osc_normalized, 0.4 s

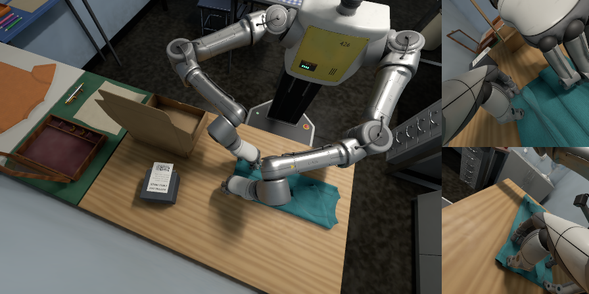R 572 -174 31, 0 3 -100, 5 100 3, 34, tips 14 26 134, 25 76 136, 7 75 135, -11 76 131. L 700 -180 19, 1 -2 -100, 5 100 -2, 33, tips 14 -26 134, 25 -75 136, 7 -75 135, -11 -76 131. Base. Camera 902 -184 812, -41 -13 -90, -33 95 1

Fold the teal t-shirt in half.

[0.002, -0.003, -0.019, 0.000, 0.000, 0.000, 0.35, 0.000, 0.000, 0.000, 0.000, 0.000, 0.000, 0.000, 0.000, 0.000, 0.000, 0.000, 0.000, 0.003, 0.000, 0.006, 0.000, 0.000, 0.000, 0.36, 0.000, 0.000, 0.000, 0.000, -0.006, -0.007, 0.000, 0.000, 0.000, 0.000, 0.000, 0.000, 0.000, 0.000, 0.000]
